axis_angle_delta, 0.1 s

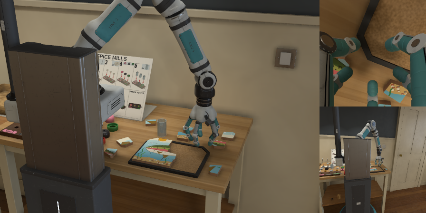R 281 -385 56, -1 1 -100, 47 88 0, 66, tips 0 -41 146, 39 -12 147, 24 33 146, -24 33 146, -39 -13 147. Base. Camera -1038 -729 781, 85 34 -40, 37 -93 -1

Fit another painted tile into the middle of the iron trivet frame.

position: 4.1 -3.5 -0.4; rotation: -0.01 -0.05 1.00 11.0; gripper: 6.7; thumb: 0.0 0.0 0.0; index: 0.0 0.0 0.0; middle: 0.0 0.0 0.0; ring: 0.0 0.0 0.0; little: 0.0 0.0 0.0
base: 0.0 0.0 0.0
